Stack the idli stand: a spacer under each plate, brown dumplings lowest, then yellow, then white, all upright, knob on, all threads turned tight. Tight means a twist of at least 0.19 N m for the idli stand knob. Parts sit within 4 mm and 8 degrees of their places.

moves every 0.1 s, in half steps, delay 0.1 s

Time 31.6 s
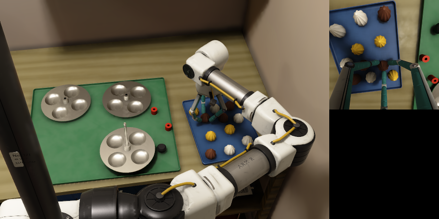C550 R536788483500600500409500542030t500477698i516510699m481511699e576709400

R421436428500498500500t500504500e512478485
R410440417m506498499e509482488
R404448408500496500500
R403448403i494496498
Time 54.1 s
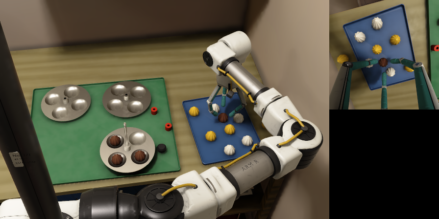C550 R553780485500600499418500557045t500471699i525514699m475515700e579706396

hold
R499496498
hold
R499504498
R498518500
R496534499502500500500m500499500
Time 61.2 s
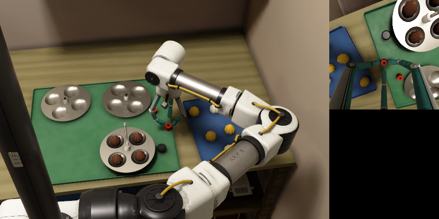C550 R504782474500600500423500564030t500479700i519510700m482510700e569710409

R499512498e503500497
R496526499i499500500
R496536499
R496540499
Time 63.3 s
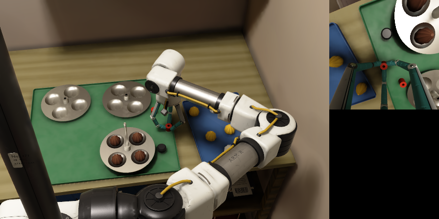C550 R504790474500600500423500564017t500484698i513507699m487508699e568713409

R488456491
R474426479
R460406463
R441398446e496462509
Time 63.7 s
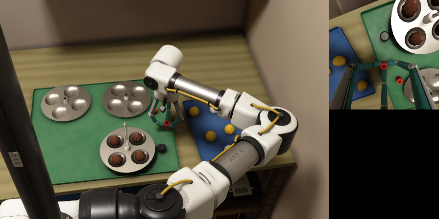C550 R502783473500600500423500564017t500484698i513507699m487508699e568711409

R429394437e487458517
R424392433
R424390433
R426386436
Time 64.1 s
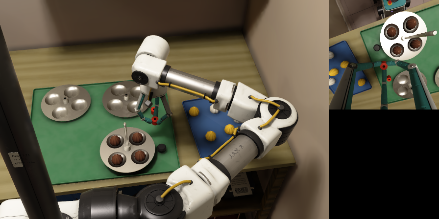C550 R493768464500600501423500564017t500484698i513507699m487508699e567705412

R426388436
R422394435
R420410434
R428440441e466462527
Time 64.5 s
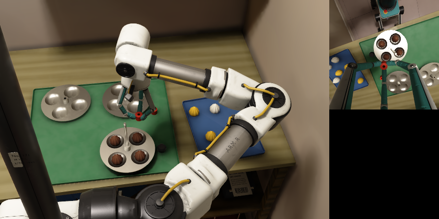C550 R479749453500600501423500564017t500484698i513507699m487508699e562697417

R443472455
R466492473
R483500485
hold
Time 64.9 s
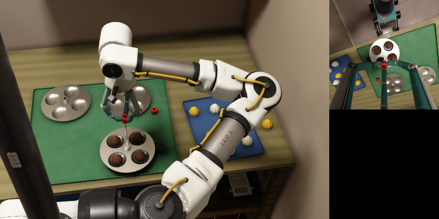C550 R471744447501600500423500564017t500484698i513507699m487508699e556692421

hold
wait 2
R500508500t500512497i482491493m517489493
R500518500
R500524500
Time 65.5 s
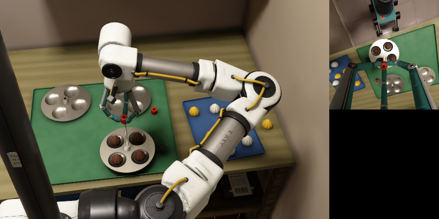C550 R470744446500600500423500564017t500484698i513507699m487508699e556692421

R498524500
R499532498
R499544498
R499564498
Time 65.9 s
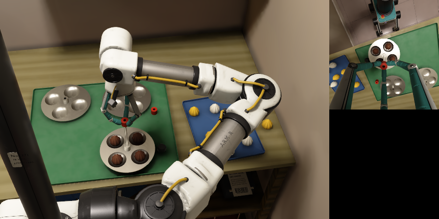C550 R470748446500600500423500564017t500484699i512507699m487507699e556694421

R499580498
R499590498
R499590498
R499582498
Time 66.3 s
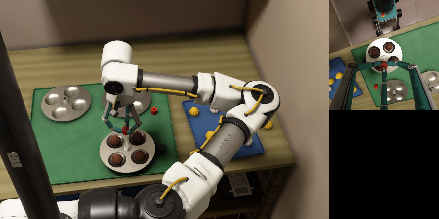C550 R471760446500600500423500564017t500484699i512507699m487507699e557701421

R499570498
R499550498
R499532498
R499516498
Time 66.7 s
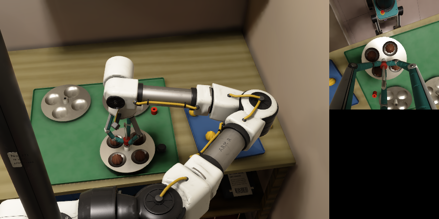C550 R471773446500600500423500564017t500484699i512507699m487507699e557708420

hold
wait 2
R499500498t500509497i487492495m513492495
Rt500503499i495497498m504497498e505496497
Rt500499500i500501500m499500500
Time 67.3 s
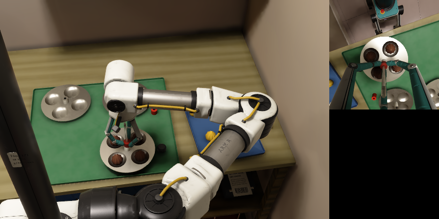C550 R471775446500600500423500564017t500484699i512507699m487507699e558709420

Rt500499500i501501500m499501500
Rt500498500i501501500m499501500
R498496500t500498500i502501500m498501500
R497478503t500495500i506503500m495502500
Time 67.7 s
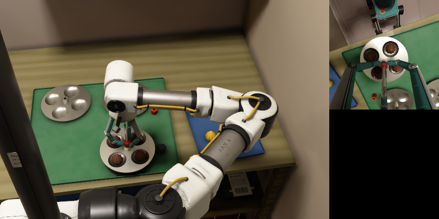C550 R471775446500600500423500564021t500482699i514508700m485509700e558708420

R499458512500498500500t500497500i505503500m496502500
R504444542500496500500
R508448574500494500500
R508474607500494500500t500499500
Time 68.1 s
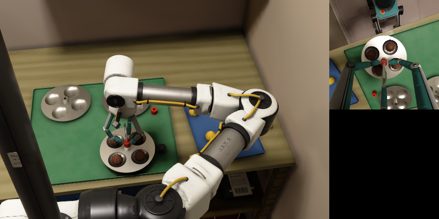C550 R471770449500600500423500563032t500478699i520511700m481511700e557706420

R505506625500492500500e465500524
R497530635500492500500
R490540638502492500500
R484540638502492500500
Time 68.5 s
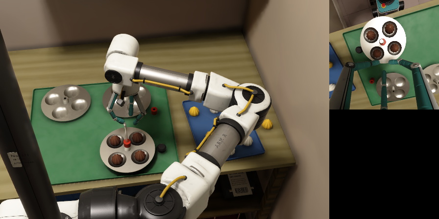C550 R472768465500600499420500561032t500477699i520511700m481511700e552705424

R477536641
R473532640
R470530633504498499500e402506545
R474528609
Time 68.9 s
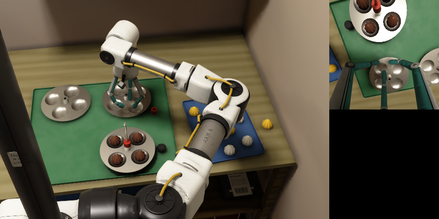C550 R469775491499600499418500557032t500477699i520511700m481511700e539708432

R481524584
R488514548
hold
hold
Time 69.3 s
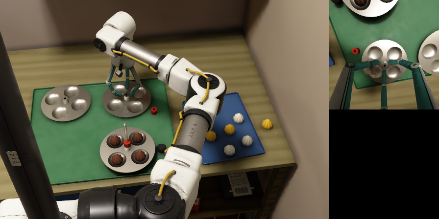C550 R466780506500600499418500557032t500477699i520511700m481511700e526709437

R498498500
hold
hold
R499518498i499500500m501500500
R499536498t500504499i493496498m507496498
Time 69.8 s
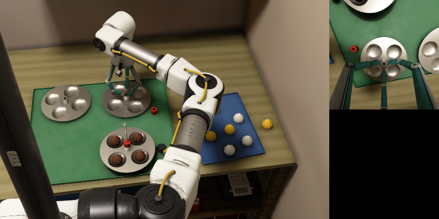C550 R465780507500600500418500557032t500477699i520511700m481511700e526709437

R499544498t500501500i498499500m502499500
R498536500t500502500i497498499m503498499
R496520499500500500500t500508498i491495497m509495497
Rt500499500i499500500m500500501
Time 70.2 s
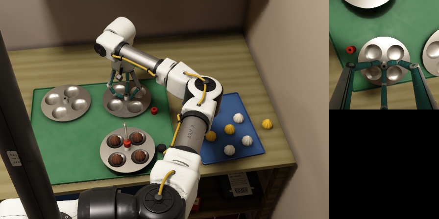C550 R465786507500600500418500557025t500479699i516509699m484509699e525712437

Rt500498502i504502502m496502502
Rt500499501i501501501m500500501
Rt500508498i491494497m510494496
Rt500515495i481489493m519489493
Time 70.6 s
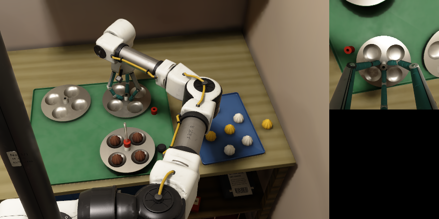C550 R465788508500600500418500557024t500480700i516509699m484509700e525713437

Rt500499501i502501501m499501501
Rt500504499i495498498m506497498
Rt500511496i487493495m514492494
Rt500515494i481490492m519489491
Rt500514495
Rt500513496i482490493m518488492
hold
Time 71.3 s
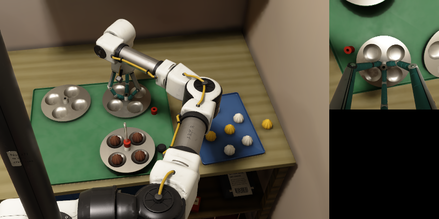C550 R465788508500600500418500557015t500485698i511507698m489507698e525713437

hold
R501478490500502500500
R500458477500504500500
R500438451
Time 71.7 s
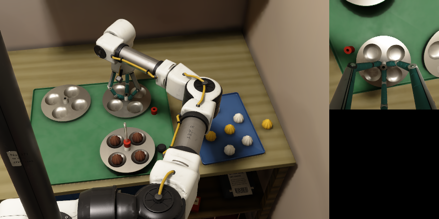C550 R465788507500600500418500557015t500484698i511507698m489507698e525713437

R497428423e551468486
R497430396500498500500
R497432380500494500500
R496434371498490500500
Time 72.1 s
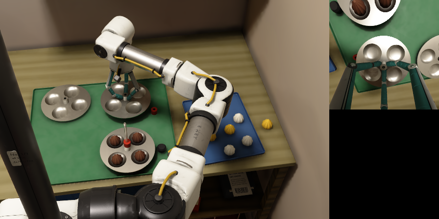C550 R465779500500600500419499558015t500484698i511507698m488507698e533708434

R492424376498486500500
R484408399498480500500
R477388428498474500500e507448498
R470374464498470500500e483438508
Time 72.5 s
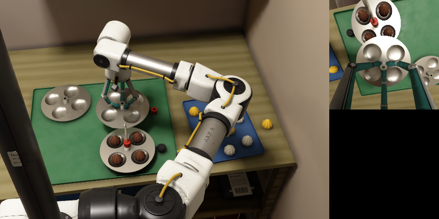C550 R465768480500600501416499554015t500484698i511507698m488507698e543704430

R469366484498470500500e475420510
R484376473498474500500e490410498
R504390445498480500500e517416482
R525416409e549422461
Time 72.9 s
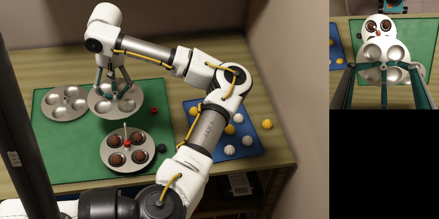C550 R460746473500600500408500538015t500484698i511507698m488507698e540692431

R541444387e569444449
R547476380e578470445
R546504384e573494448
R533530411
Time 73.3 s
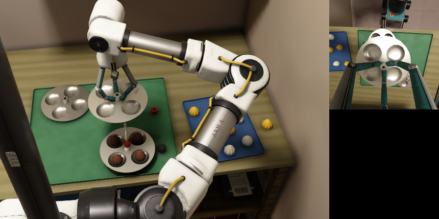C550 R465736460500600500406500533015t500484698i511507698m488507698e549681424

R521542443
R507534471
hold
hold
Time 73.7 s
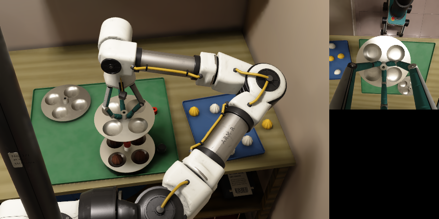C550 R470740447500600500406500533015t500484698i511507698m488507698e556684419

Ri483489492
hold
hold
R496506501500496500500
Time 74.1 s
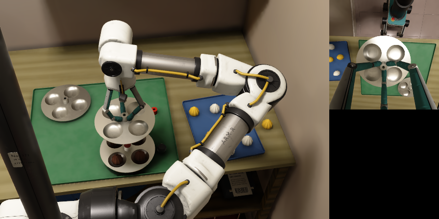C550 R471742446500600500406500533015t500484698i511506698m488507698e557684419

R493512502500494500500
R493518502500494498500
R496518501
R497512497
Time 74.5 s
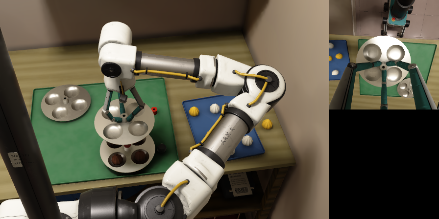C550 R470744446500600499405500531015t500484698i511506698m488507698e556685420

hold
hold
hold
R499520498
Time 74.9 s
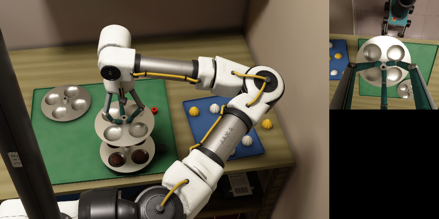C550 R470746446500600500405501530015t500484698i511506698m488507698e556686420

R499546498
R499574498
R499588498
R499586498
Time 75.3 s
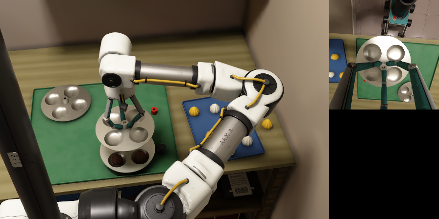C550 R470754446501600499405501530015t500484698i511506698m488507698e556689420

R499578498
R499558498e507528496
R499538498
R499518498502500500500
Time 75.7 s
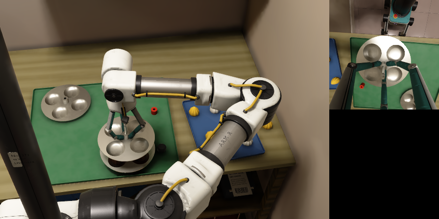C550 R470765446500600499405501531015t500484698i511506698m488506698e557697421

hold
Rm518487492
hold
hold
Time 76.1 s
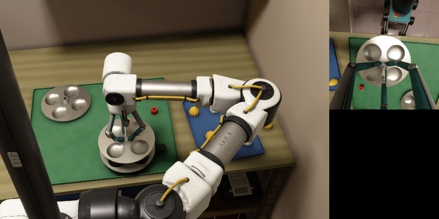C550 R470768446500600500405500531015t500484698i511506698m488506698e558697420

R497498497t500507498i491495497m509494497
Rt500501500i500500501m500501500
R497500497t500499500i501500500m500501500
Rt500498500i501500500m499501500
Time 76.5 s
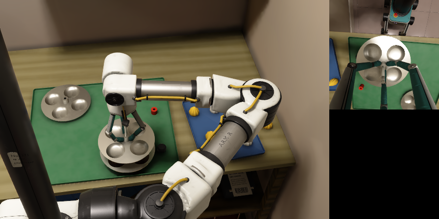C550 R470768446500600500405500531018t500483699i512507699m487507699e557697420

Ri502501499m499500499
R498494500t500498500i502501500m498501500
R499478504t500498500i502501500m498501500
R500458516t500497500i504502500m496502500
R501454546t500491501i509505501m491505501
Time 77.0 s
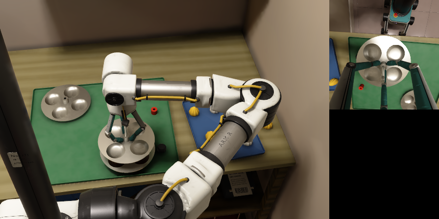C550 R470768446500600500405500530022t500480699i514508698m485508698e557697420

R506462576i509505501m492505501
R529484588500502500500m494504501
R560502581t500499500i503502500
R595516555e552512457
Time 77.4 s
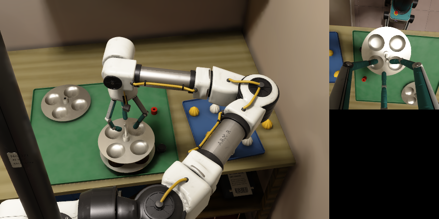C550 R471762457500600500405500531042t500471699i523513699m476513699e556695422

R622522531e577512433
R638524508502502500500e585512418
R644524495
R645526489
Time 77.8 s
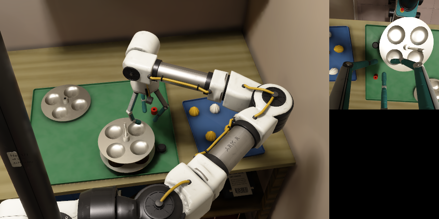C550 R489765464500600500405500532044t500471699i525514699m475514700e565697413

R644528487500502498500
R643530491
R640532492
R636540499
